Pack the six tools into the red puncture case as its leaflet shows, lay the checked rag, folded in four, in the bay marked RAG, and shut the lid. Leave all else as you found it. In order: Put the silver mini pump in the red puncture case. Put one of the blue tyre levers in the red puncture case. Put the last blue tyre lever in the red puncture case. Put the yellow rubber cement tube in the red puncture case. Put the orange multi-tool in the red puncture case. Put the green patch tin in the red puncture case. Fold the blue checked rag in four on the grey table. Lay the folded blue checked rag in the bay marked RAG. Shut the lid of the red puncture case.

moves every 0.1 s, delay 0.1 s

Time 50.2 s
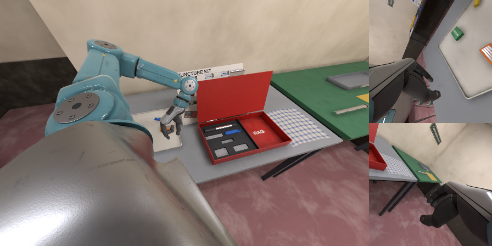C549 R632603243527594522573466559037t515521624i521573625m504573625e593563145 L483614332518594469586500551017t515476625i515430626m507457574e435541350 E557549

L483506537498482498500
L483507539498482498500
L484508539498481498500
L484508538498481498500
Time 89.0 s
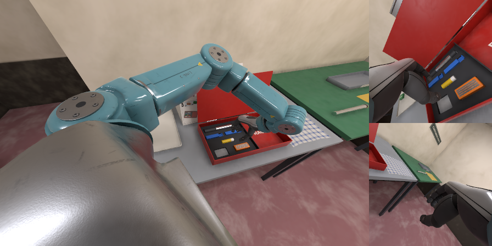C549 R632603243527594522573466559037t515521624i521573625m504573625e593563145 L555616333481598492542501409024t515480624i515426626m506456574e513540337 E557549

L444502507501484499500
L443504507501484499500
L443504507501484499500
L444503507501484498500
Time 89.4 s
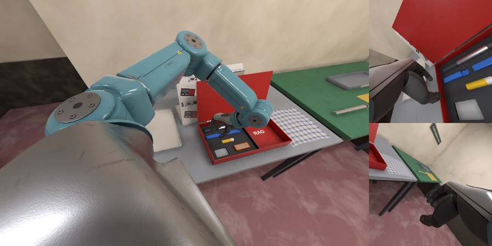C549 R632603243527594522573466559037t515521624i521573625m504573625e593563145 L531616336486598490562501422024t515480624i515426626m506456574e496536348 E557549

L445503507502485498500
L445503507502485499500
L445503507502484499500
L444503506502484499500
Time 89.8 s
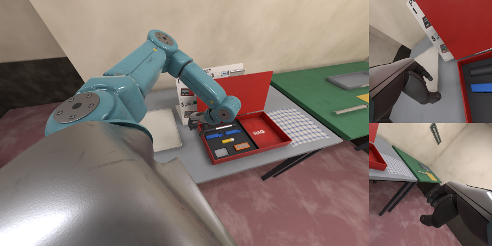C549 R632603243526594522573466559037t515521624i521573625m504573625e593563145 L508617339492599490578500438024t515480624i515426626m506456574e475537355 E557549

L445503506502485499500
L445503507502485500500
L445503507502485500500
L445503506503485499500
